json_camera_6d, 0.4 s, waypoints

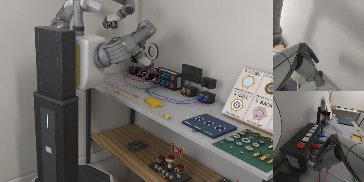R 117 -133 2194, 31 77 55, 60 29 -74, 0, tips 18 40 123, 19 59 123, 7 49 67, -11 47 60. L -189 -449 2104, -17 58 80, 98 0 21, 17, tips 16 -27 122, 17 -73 124, 7 -47 80, -11 -43 71. Base. Camera 655, 6 -95 -32
{"right": {"position": [0.117, -0.133, 2.194], "rotation": [0.734, -0.565, 0.377, 0.604, 0.290, -0.742], "gripper": 0.000, "thumb": [0.018, 0.040, 0.123], "index": [0.019, 0.059, 0.123], "middle": [0.007, 0.049, 0.067], "ring": [-0.011, 0.047, 0.060]}, "left": {"position": [-0.189, -0.449, 2.104], "rotation": [-0.123, -0.816, 0.565, 0.978, -0.004, 0.207], "gripper": 0.017, "thumb": [0.016, -0.027, 0.122], "index": [0.017, -0.073, 0.124], "middle": [0.007, -0.047, 0.080], "ring": [-0.011, -0.043, 0.071]}, "base": [0.000, 0.000, 0.000]}

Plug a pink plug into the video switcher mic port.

{"right": {"position": [0.122, -0.131, 2.196], "rotation": [0.737, -0.567, 0.369, 0.598, 0.293, -0.746], "gripper": 0.000, "thumb": [0.021, 0.061, 0.113], "index": [0.023, 0.041, 0.112], "middle": [0.007, 0.049, 0.067], "ring": [-0.011, 0.047, 0.060]}, "left": {"position": [-0.190, -0.449, 2.103], "rotation": [-0.122, -0.816, 0.566, 0.978, -0.003, 0.207], "gripper": 0.016, "thumb": [0.016, -0.027, 0.122], "index": [0.017, -0.073, 0.124], "middle": [0.007, -0.047, 0.080], "ring": [-0.011, -0.043, 0.071]}, "base": [0.000, 0.000, 0.000]}
